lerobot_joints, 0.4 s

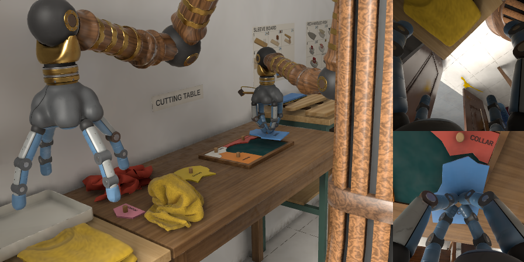R joints 38 6 -10 97 1 -102 92, 516 -486 72, 0 0 -100, -50 -87 0, 8, tips 0 -13 178, 13 0 178, 0 14 179, -14 0 179. L joints -28 50 111 133 -47 -104 -17, 302 516 242, 0 0 -100, 0 -100 0, 195, tips 0 110 179, 110 0 179, 0 -110 179, -110 0 179. Torso joints 524. Base. Camera -351 898 514, 65 -72 -26, -75 -66 -6
{"right_j1.pos": 38.4, "right_j2.pos": 5.6, "right_j3.pos": -9.8, "right_j4.pos": 96.6, "right_j5.pos": 1.0, "right_j6.pos": -101.9, "right_j7.pos": 91.7, "right_grip.pos": 4, "right_thumb_x.pos": 0.0, "right_thumb_y.pos": -13.2, "right_thumb_z.pos": 178.3, "right_index_x.pos": 13.3, "right_index_y.pos": 0.0, "right_index_z.pos": 178.4, "right_middle_x.pos": 0.1, "right_middle_y.pos": 14.1, "right_middle_z.pos": 178.8, "right_ring_x.pos": -14.1, "right_ring_y.pos": 0.1, "right_ring_z.pos": 178.9, "left_j1.pos": -28.1, "left_j2.pos": 50.1, "left_j3.pos": 111.0, "left_j4.pos": 133.3, "left_j5.pos": -47.4, "left_j6.pos": -103.8, "left_j7.pos": -17.5, "left_grip.pos": 100, "left_thumb_x.pos": 0.0, "left_thumb_y.pos": 109.7, "left_thumb_z.pos": 178.9, "left_index_x.pos": 109.8, "left_index_y.pos": 0.0, "left_index_z.pos": 178.8, "left_middle_x.pos": 0.0, "left_middle_y.pos": -109.8, "left_middle_z.pos": 178.8, "left_ring_x.pos": -109.8, "left_ring_y.pos": 0.0, "left_ring_z.pos": 178.8, "t1.pos": 523.7, "forward.pos": 0.0, "left.pos": 0.0, "turn_left.pos": 0.0}

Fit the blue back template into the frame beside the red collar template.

{"right_j1.pos": 37.1, "right_j2.pos": 5.7, "right_j3.pos": -9.5, "right_j4.pos": 96.2, "right_j5.pos": 0.9, "right_j6.pos": -101.7, "right_j7.pos": 101.8, "right_grip.pos": 0, "right_thumb_x.pos": 0.0, "right_thumb_y.pos": 0.7, "right_thumb_z.pos": 169.7, "right_index_x.pos": -5.6, "right_index_y.pos": 0.8, "right_index_z.pos": 166.5, "right_middle_x.pos": -1.6, "right_middle_y.pos": -6.9, "right_middle_z.pos": 165.7, "right_ring_x.pos": 6.7, "right_ring_y.pos": -0.8, "right_ring_z.pos": 166.1, "left_j1.pos": -28.1, "left_j2.pos": 50.1, "left_j3.pos": 111.0, "left_j4.pos": 133.3, "left_j5.pos": -47.4, "left_j6.pos": -103.8, "left_j7.pos": -17.5, "left_grip.pos": 100, "left_thumb_x.pos": 0.0, "left_thumb_y.pos": 109.7, "left_thumb_z.pos": 178.9, "left_index_x.pos": 109.8, "left_index_y.pos": 0.0, "left_index_z.pos": 178.8, "left_middle_x.pos": 0.0, "left_middle_y.pos": -109.8, "left_middle_z.pos": 178.8, "left_ring_x.pos": -109.8, "left_ring_y.pos": 0.0, "left_ring_z.pos": 178.8, "t1.pos": 523.7, "forward.pos": 0.1, "left.pos": -0.1, "turn_left.pos": 0.0}
